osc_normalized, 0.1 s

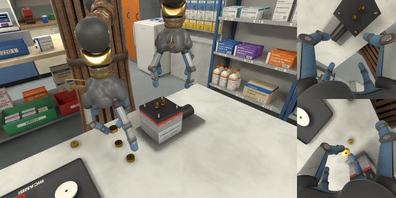R 579 58 104, 0 0 -100, -47 88 0, 21, tips 0 -21 178, 116 0 177, -1 20 178, -116 0 177. L 441 303 183, -1 0 -100, 40 -92 0, 137, tips 0 78 179, 78 0 179, 0 -78 179, -77 0 179. Camera 1040 97 472, -84 15 -52, 21 98 -5

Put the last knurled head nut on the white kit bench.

[0.032, -0.061, -0.085, 0.000, 0.007, -0.029, 0.94, 0.000, 0.000, 0.000, 0.000, 0.000, 0.000, 0.000, 0.000, 0.000, 0.000, 0.000, 0.000, 0.093, -0.078, -0.007, 0.000, 0.000, 0.000, -0.40, 0.000, 0.000, 0.000, 0.000, 0.000, 0.000, 0.000, 0.000, 0.000, 0.000, 0.000, 0.000]
